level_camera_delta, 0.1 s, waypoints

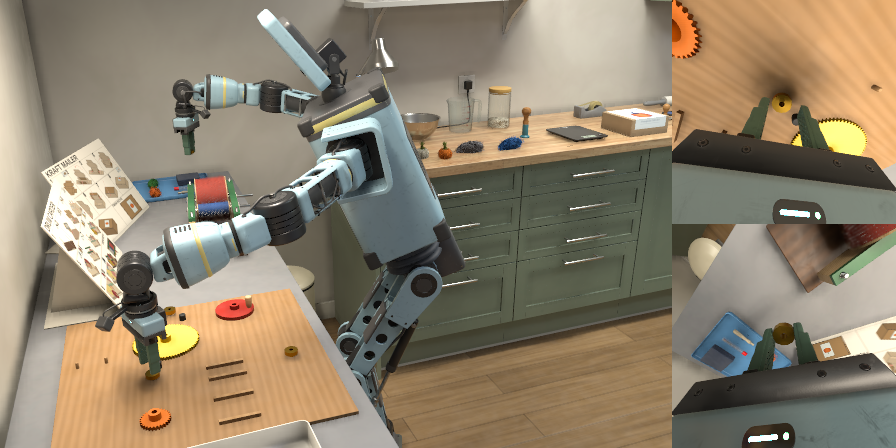R -533 578 2270, 0 100 0, -21 0 -98, 27. L -416 754 1191, 0 100 0, -63 0 77, 41. Base. Camera 1620, -1 36 93, 100 4 0

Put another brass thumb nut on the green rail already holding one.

R501500500500500500474 L503509500500501500500 B500500500
